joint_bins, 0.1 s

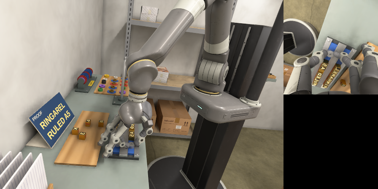R joints -31 26 -14 117 -2 45 -1, 507 154 42, 0 0 -100, 100 1 0, 16, tips 0 -22 174, 30 101 174, 0 18 176, -30 104 172. Torso joints 684. Base. Camera 726 636 463, -40 -83 -39, -91 38 13

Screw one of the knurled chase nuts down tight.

124 129 124 127 129 129 140 2 128 128 128 128 126 129 128 128 128 128 128 128 128 128 128 128
